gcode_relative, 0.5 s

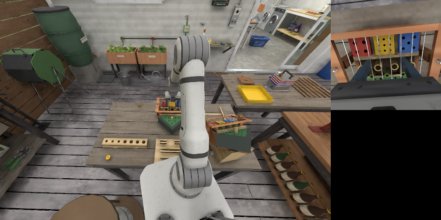R 559 -104 141, 0 0 -100, -32 -95 0, 75. Base. Head -17 50. Camera -2 127 789, 62 -19 -76, -29 -96 0

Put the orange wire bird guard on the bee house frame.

G91 G1 X-0.2 Y0.1 Z-6.3 A0.0 B0.0 C0.0 S70.3
